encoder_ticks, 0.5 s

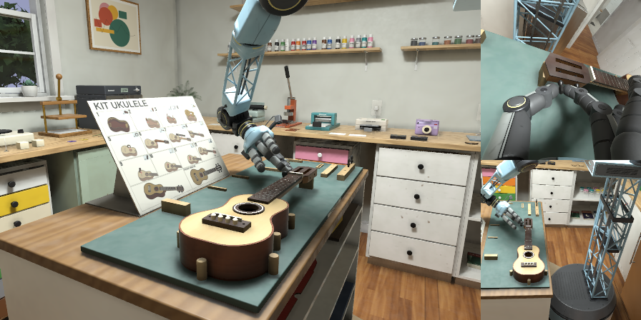R joints -22 103 -46 68 -119 -100 41, 521 18 68, -81 31 -50, 9 91 41, 5, tips 0 -15 176, 30 117 163, 0 13 178, -30 114 166. Torso joints 885. Base. Camera 197 908 307, 46 -86 -22, -88 -47 1
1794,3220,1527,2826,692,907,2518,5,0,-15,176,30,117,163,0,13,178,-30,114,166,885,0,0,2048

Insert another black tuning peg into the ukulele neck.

1794,3218,1526,2828,691,906,2517,0,0,-12,175,30,117,163,0,10,177,-30,120,161,885,0,0,2048
